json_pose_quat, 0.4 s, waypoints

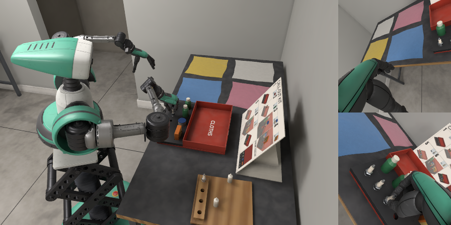R 498 76 61, 5 -3 -100, 99 -15 5, 0, tips 16 39 124, 16 56 125, 7 45 62, -11 44 56, -22 42 51. L 419 357 190, 0 0 -100, -100 1 0, 96, tips 15 12 123, 21 -106 124, 4 -106 125, -13 -107 122, -28 -104 102. Base. Camera 174 -1024 975, 21 75 -63, 95 -31 -5
{"right": {"position": [0.498, 0.076, 0.061], "rotation": [0.028, 0.759, 0.650, 0.009], "gripper": 0.000, "thumb": [0.016, 0.039, 0.124], "index": [0.016, 0.056, 0.125], "middle": [0.007, 0.045, 0.062], "ring": [-0.011, 0.044, 0.056], "little": [-0.022, 0.042, 0.051]}, "left": {"position": [0.419, 0.357, 0.190], "rotation": [0.003, 0.704, -0.710, 0.000], "gripper": 0.096, "thumb": [0.015, 0.012, 0.123], "index": [0.021, -0.106, 0.124], "middle": [0.004, -0.106, 0.125], "ring": [-0.013, -0.107, 0.122], "little": [-0.028, -0.104, 0.102]}, "base": [0.000, 0.000, 0.000]}

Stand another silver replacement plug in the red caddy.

{"right": {"position": [0.498, 0.076, 0.052], "rotation": [0.027, 0.759, 0.651, 0.008], "thumb": [0.020, 0.068, 0.109], "index": [0.022, 0.027, 0.109], "middle": [0.007, 0.045, 0.063], "ring": [-0.011, 0.044, 0.055], "little": [-0.021, 0.042, 0.051]}, "left": {"position": [0.420, 0.357, 0.190]}}
